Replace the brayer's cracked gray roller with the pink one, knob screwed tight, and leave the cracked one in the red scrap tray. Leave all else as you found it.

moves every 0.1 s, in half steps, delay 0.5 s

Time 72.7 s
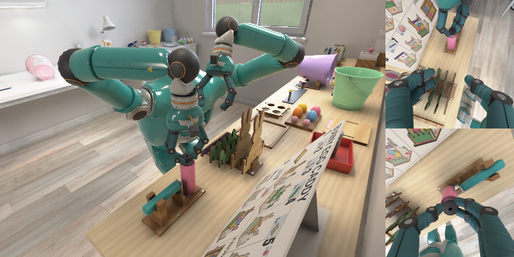C530 R494589362500600500403500476019t500481645i512517646m488517647e425535390 L515569404480586453410503544056t500537645i512464646m488465647e592544457

R499498502500396500500i500504500
R499500502500398500500t500499500i500502500
R500500500500398500500
R498500499500398500500
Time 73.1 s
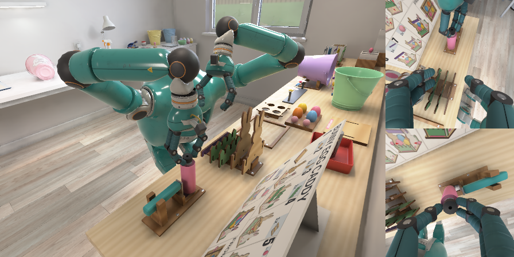C530 R494589363500600500434500425027t500477646i512521647m488521647e425538388 L515569404480586453410503544056t500537645i512464646m488465647e592545457

R498500499500398500500
R498500499500398500500
R498500499500396500500e497516489
R500500500500396500500
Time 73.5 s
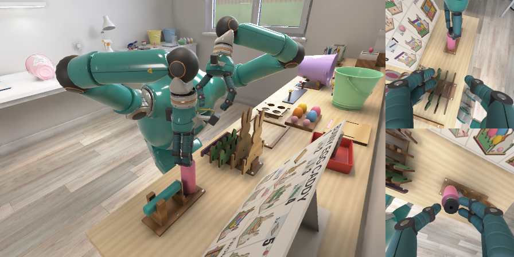C530 R494589363500600500505500400032t500475646i512524647m488524647e424540387 L515569404480586453410503544056t500537645i512464646m488465647e592545457

R499500497500398500500
R501500498500398500500
R500500500500398500500
R500500500498396499500
